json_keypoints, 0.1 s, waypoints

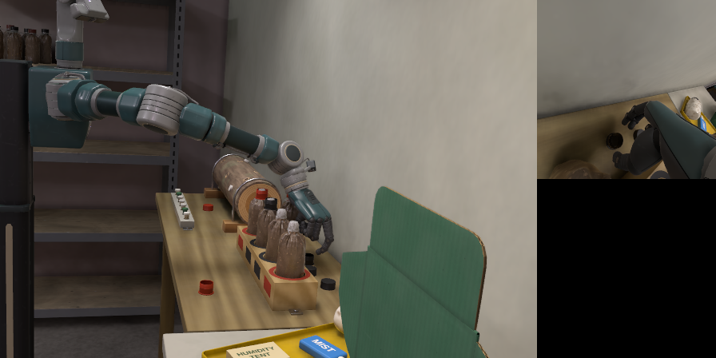R 658 -459 51, -7 8 -99, 65 -75 -10, 48, tips 15 15 124, 24 78 125, 7 78 125, -10 40 66, -21 39 60. Base. Camera 201 -1799 489, 24 95 -20, 97 -23 7
{"arm": {"points": [666.3, -468.6, 170.5, 636.2, -433.7, 54.6, 680.4, -484.7, 47.6], "thumb": [15.2, 15.3, 124.2], "index": [24.0, 78.1, 125.3], "middle": [6.5, 78.3, 124.9], "ring": [-10.0, 40.0, 66.3], "little": [-21.1, 38.7, 59.9]}, "base": [0.0, 0.0, 0.000]}

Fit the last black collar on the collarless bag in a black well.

{"arm": {"points": [666.2, -468.1, 165.4, 638.2, -435.6, 49.2, 678.2, -481.8, 42.9], "thumb": [15.2, 20.3, 124.2], "index": [24.0, 73.1, 125.3], "middle": [6.5, 73.3, 124.9], "ring": [-10.0, 40.1, 65.4], "little": [-20.9, 38.6, 59.9]}, "base": [0.0, -0.6, 0.000]}
